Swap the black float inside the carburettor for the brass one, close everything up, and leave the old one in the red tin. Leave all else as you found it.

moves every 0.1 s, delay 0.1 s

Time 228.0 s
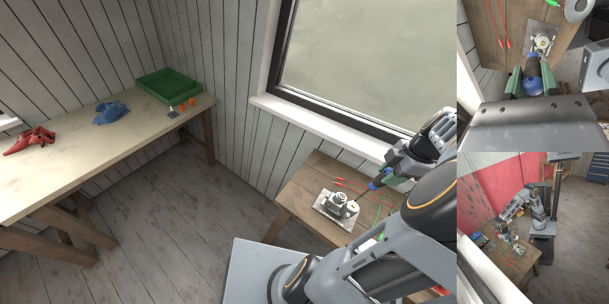C549 R616610320500600500479500402031e556539264 E512549

R500509500
R500507500500498500500
hold
hold
hold
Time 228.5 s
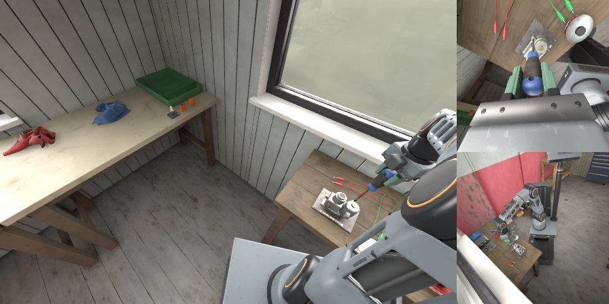C549 R617612321500600501510501400031e557539265 E512549

R499505499500526500500
R499505499500550500500
R498505499500559500500
R498505499500560501500
R498505499500560501500
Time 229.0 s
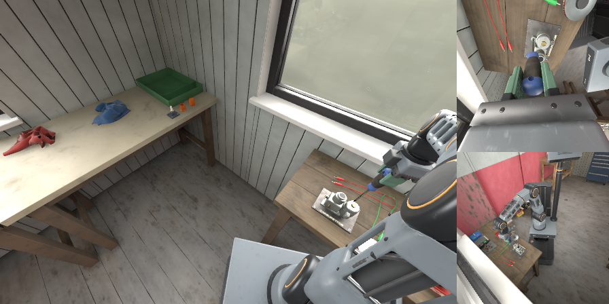C549 R616612320501600501453501412031e556539264 E512549

R498505499500560501500
R497505500500560501500
R497505500500560501500
R497505501500560501500
R498505501500561501500
